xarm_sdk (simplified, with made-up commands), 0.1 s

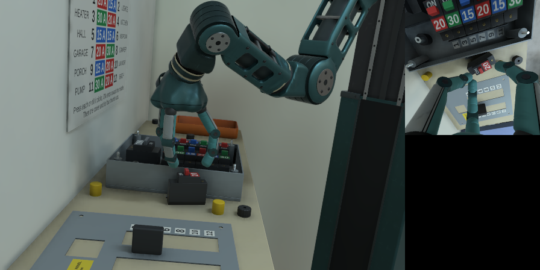R 498 -62 88, -2 1 -100, -9 100 1, 33, tips 0 -9 153, 49 28 153, -8 4 152. Base. Camera 901 513 300, -61 -76 -23, -79 60 10
arm.set_servo_cartesian([497.6, -61.7, 87.9, 179.3, -0.9, -174.7])
arm.set_gripper_position(191)
arm.move_thumb(0.0, -9.0, 152.7)
arm.move_index(49.2, 28.4, 153.3)
arm.move_middle(-7.7, 4.4, 152.4)
base.move(0.0, 0.0, 0.0)

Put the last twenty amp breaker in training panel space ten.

arm.set_servo_cartesian([497.6, -61.7, 84.4, 179.3, -0.9, -174.7])
arm.set_gripper_position(203)
arm.move_thumb(0.0, -8.7, 152.6)
arm.move_index(53.7, 30.4, 152.6)
arm.move_middle(-7.4, 4.3, 152.3)
